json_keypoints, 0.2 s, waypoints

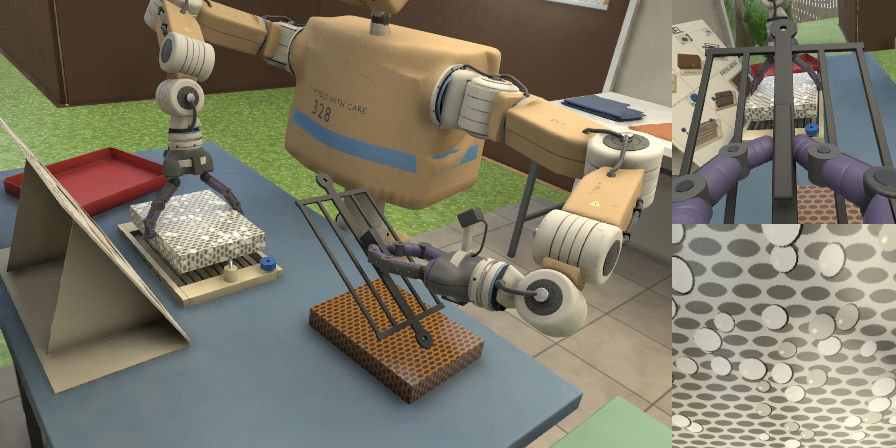R 424 -46 61, 3 24 -97, -99 12 0, 126, tips 0 -88 136, 0 91 135. L 389 365 192, 7 -99 -15, -99 -5 -11, 5, tips 0 11 145, 0 -11 146. Base. Camera 937 779 570, -66 -60 -45, -71 70 9
{"right": {"points": [420.0, -74.7, 177.0, 496.5, -54.8, 60.8, 351.4, -37.6, 60.2], "thumb": [0.0, -88.4, 136.2], "index": [0.0, 91.2, 135.2]}, "left": {"points": [381.4, 483.6, 209.5, 376.9, 364.6, 190.5, 401.7, 365.8, 193.4], "thumb": [0.0, 10.5, 144.8], "index": [0.0, -11.0, 145.6]}, "base": [0.0, 0.0, 0.000]}

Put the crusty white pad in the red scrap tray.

{"right": {"points": [415.8, -98.8, 208.8, 492.0, -78.9, 92.4, 346.9, -61.7, 92.1], "thumb": [0.0, -50.3, 147.8], "index": [0.0, 31.0, 148.8]}, "left": {"points": [381.4, 483.5, 209.6, 379.3, 364.6, 190.8, 399.2, 365.6, 193.1], "thumb": [0.0, -16.6, 129.4], "index": [0.0, 29.5, 117.3]}, "base": [0.1, -0.1, 0.000]}
